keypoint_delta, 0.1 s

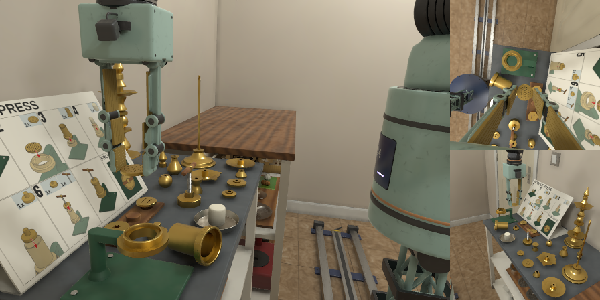R -153 161 519, -1 100 1, -97 -1 23, 47. Camera 344, 1 26 96, 100 -3 0

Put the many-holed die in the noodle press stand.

R521514445499499504506500491
